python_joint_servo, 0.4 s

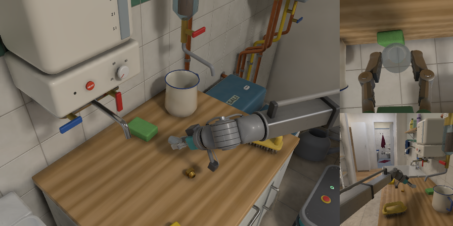R joints -59 200 193 -45 -66 -110, 650 753 935, 76 2 -65, 0 100 4, 34. Torso joints 562. Camera 246 1290 1613, 49 -59 -64, -76 -65 1
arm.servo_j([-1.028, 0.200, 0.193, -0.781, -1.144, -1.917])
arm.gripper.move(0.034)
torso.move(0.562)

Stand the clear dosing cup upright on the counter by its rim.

arm.servo_j([-0.992, 0.188, 0.180, -0.591, -0.901, -1.783])
arm.gripper.move(0.032)
